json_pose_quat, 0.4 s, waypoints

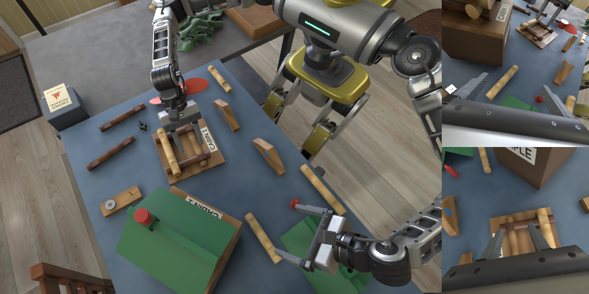R 492 -100 88, 17 51 -84, 95 -32 0, 52. L 484 267 119, 20 -74 -64, -97 -26 0, 110. Base. Camera 673 261 771, -31 -37 -88, -72 69 -4
{"right": {"position": [0.492, -0.100, 0.088], "rotation": [0.166, -0.780, -0.558, -0.228], "gripper": 0.052}, "left": {"position": [0.484, 0.267, 0.119], "rotation": [0.260, 0.719, -0.550, 0.335], "gripper": 0.110}, "base": [0.000, 0.000, 0.000]}

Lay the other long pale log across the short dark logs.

{"right": {"position": [0.414, 0.024, 0.095], "rotation": [0.184, -0.762, -0.573, -0.238]}}
